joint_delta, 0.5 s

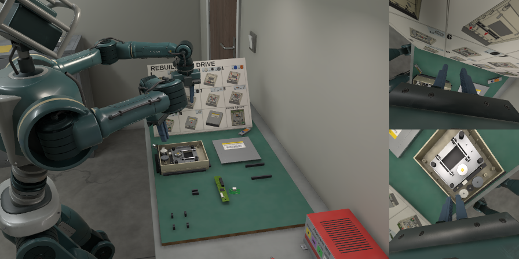R joints 94 -3 -105 81 -91 83 133, 440 65 87, 13 -15 -98, -75 -66 0, 10. L joints 95 24 -95 59 -85 90 -70, 598 181 159, 0 0 -100, 97 -26 0, 30. Torso joints 409. Base. Camera -37 -1064 762, 42 78 -47, 87 -49 -3

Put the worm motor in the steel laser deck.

R455465534417538473622501 B500500500
